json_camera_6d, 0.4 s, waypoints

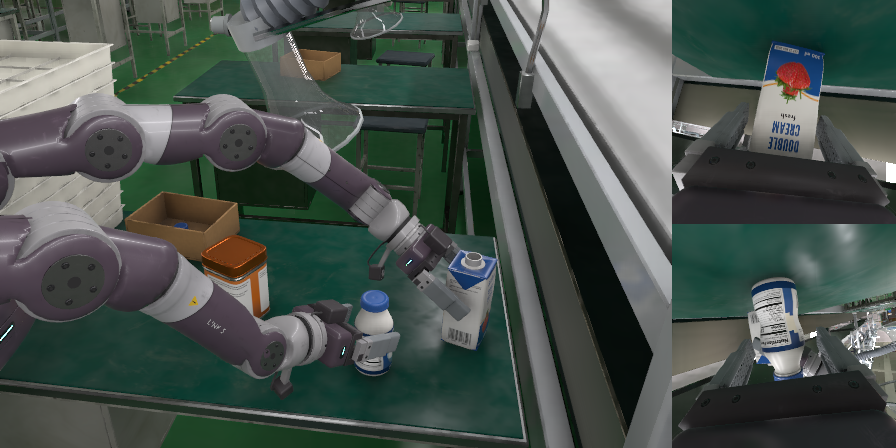R 46 156 901, 66 3 75, -70 -34 63, 86. L 216 113 971, 73 68 -6, 46 -42 78, 94. Camera 653, 0 -88 -48
{"right": {"position": [0.046, 0.156, 0.901], "rotation": [-0.276, 0.939, 0.207, -0.701, -0.344, 0.625], "gripper": 0.086}, "left": {"position": [0.216, 0.113, 0.971], "rotation": [-0.504, 0.604, 0.617, 0.457, -0.421, 0.784], "gripper": 0.094}}

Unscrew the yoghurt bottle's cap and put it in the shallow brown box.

{"right": {"position": [0.057, 0.156, 0.914], "rotation": [-0.281, 0.930, 0.235, -0.638, -0.364, 0.678], "gripper": 0.078}, "left": {"position": [0.181, 0.092, 0.979], "rotation": [-0.520, 0.469, 0.714, 0.442, -0.568, 0.694], "gripper": 0.094}}
